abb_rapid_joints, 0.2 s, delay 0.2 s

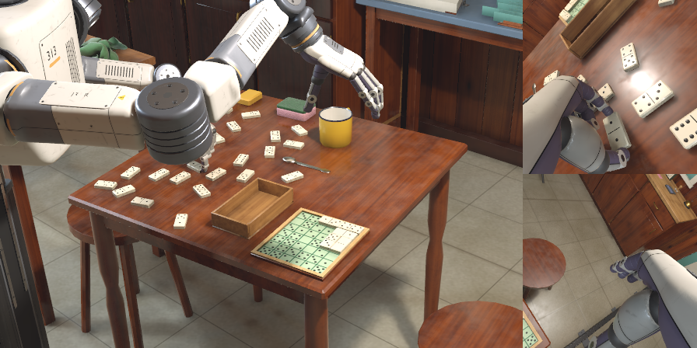R joints 90 14 -76 86 -126 91 -113, 625 17 375, 0 0 -100, 100 0 0, 96, tips 15 -12 123, 21 106 124, 4 106 125, -13 107 122, -28 104 102. L joints -49 34 34 109 84 -58 -68, 244 440 15, 2 -1 -100, -78 63 -2, 29, tips 15 -16 124, 16 -76 125, 7 -43 72, -10 -40 64, -21 -39 58. Torso joints 736. Base. Camera 687 -1289 983, -14 86 -49, 99 13 -5
T_ROB_R: MoveAbsJ [90.0,13.7,-75.7,85.8,-126.0,90.9,-112.9], vmax, fine, tool0;
T_ROB_R: g_MoveTo 96.0;
T_ROB_R: Set_thumb [14.9,-12.0,123.1];
T_ROB_R: Set_index [21.1,105.6,124.2];
T_ROB_R: Set_middle [3.9,106.3,125.3];
T_ROB_R: Set_ring [-12.6,106.7,121.6];
T_ROB_R: Set_little [-28.1,104.4,102.2];
T_ROB_L: MoveAbsJ [-48.7,34.0,33.7,108.9,83.7,-58.0,-68.1], vmax, fine, tool0;
T_ROB_L: g_MoveTo 29.1;
T_ROB_L: Set_thumb [15.1,-15.5,124.2];
T_ROB_L: Set_index [15.6,-76.0,125.5];
T_ROB_L: Set_middle [6.6,-43.3,72.0];
T_ROB_L: Set_ring [-10.1,-40.4,63.5];
T_ROB_L: Set_little [-21.1,-39.0,57.7];
Set_torso [735.9];
Set_base [0.0,0.0,0.0];

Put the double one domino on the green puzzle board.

T_ROB_R: MoveAbsJ [90.0,13.6,-75.7,85.5,-126.0,90.8,-113.0], vmax, fine, tool0;
T_ROB_L: MoveAbsJ [-48.1,39.4,33.9,113.3,84.5,-62.3,-64.9], vmax, fine, tool0;
T_ROB_L: g_MoveTo 13.9;
T_ROB_L: Set_thumb [16.1,-28.4,122.1];
T_ROB_L: Set_index [16.6,-64.2,123.4];
T_ROB_L: Set_middle [6.6,-43.3,67.3];
T_ROB_L: Set_ring [-10.1,-40.4,59.3];
T_ROB_L: Set_little [-20.5,-39.7,55.0];
Set_base [0.1,-0.1,0.0];
